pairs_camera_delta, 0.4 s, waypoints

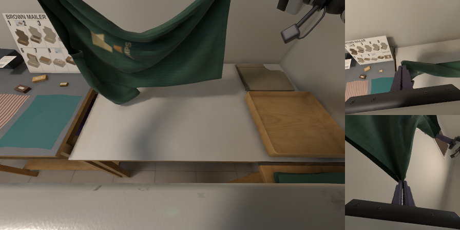R 160 -356 282, -62 -70 35, -49 0 -87, 4. L -360 -360 301, 0 5 100, 100 0 0, 2. Base. Head 0 56. Camera 1357, 0 -56 -83

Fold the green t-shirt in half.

R: position x=-2 y=+8 z=+11 rotation rx=-12.8 ry=-9.9 rz=+4.5 grip=-4 | L: position x=+0 y=+0 z=+0 rotation rx=+0.0 ry=+0.0 rz=-0.1 grip=-2 | head pan=+0.1 tilt=-0.1
